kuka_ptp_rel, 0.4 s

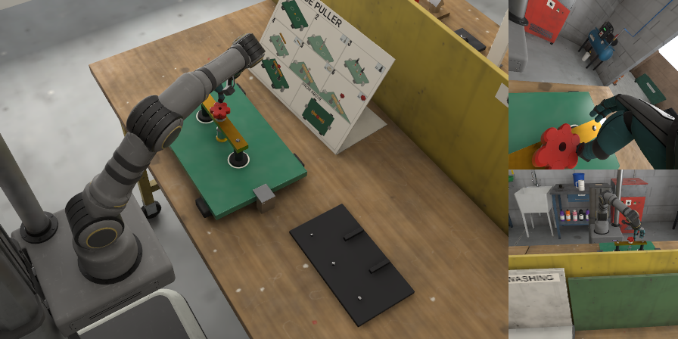R joints 4 34 32 73 19 83 -102, 447 218 152, 0 0 -100, -52 85 0, 50, tips 12 11 105, 18 73 105, 3 73 105. Torso joints 507. Base. Camera 30 -715 1176, 31 52 -79, 86 -51 0

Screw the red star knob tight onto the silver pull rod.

PTP_REL {A1 3.59, A2 -1.95, A3 0.58, A4 3.11, A5 -0.83, A6 3.41, A7 -6.67}
GRIP(57.7)
SET_thumb({thumb_x -0.2, thumb_y -5.0, thumb_z -1.1})
